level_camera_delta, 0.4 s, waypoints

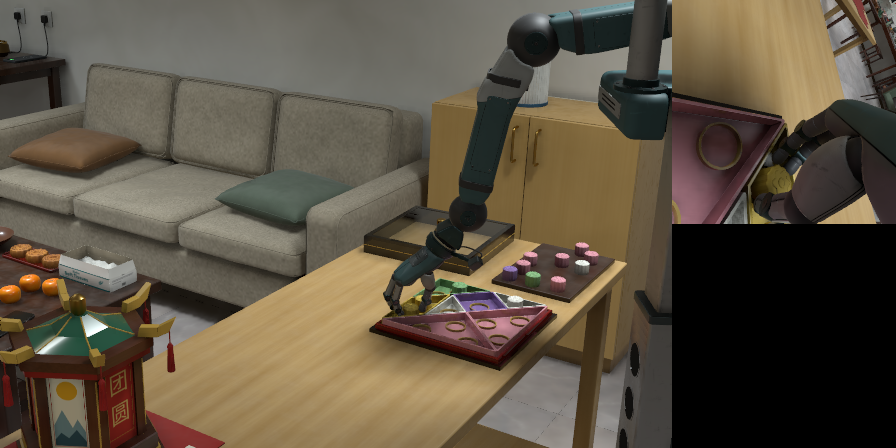R 165 795 1752, 2 97 24, -98 7 -20, 32, tips 15 23 125, 21 71 125, 4 70 126. Base. Camera 834, 0 33 94, 100 -1 0

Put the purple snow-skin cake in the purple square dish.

R502484502500502500507t499495500i500503500m500504499 B500500500
